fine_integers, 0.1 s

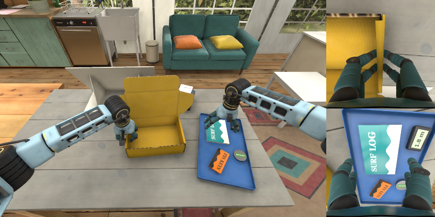R 513 -316 849, 0 0 -100, -25 -97 0, 112, tips 18 -66 131, 19 66 131, -19 66 131, -19 -66 131. L 507 122 830, 14 0 -99, 0 100 0, 2, tips 18 9 131, 19 -10 131, -19 -10 131, -19 9 130. Base. Head -6 46. Camera 121 4 1394, 70 -8 -71, -10 -99 1
51333,-31605,84895,31138,-3943,5,11170,1822,-6632,13096,1857,6617,13132,-1857,6616,13094,-1857,-6633,13135,50733,12186,82960,75,30014,25,245,1826,856,13071,1857,-1009,13089,-1857,-988,13073,-1857,890,13043,0,0,0,-1006,8003

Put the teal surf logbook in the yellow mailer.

51319,-31617,84049,31136,-3948,10,11170,1825,-6641,13093,1857,6610,13138,-1857,6649,13081,-1857,-6625,13141,50740,12191,82927,63,30012,15,0,1826,-1650,11568,1857,2796,10250,-1857,2713,10230,-1857,-2685,10336,-13,1,2,-999,8003
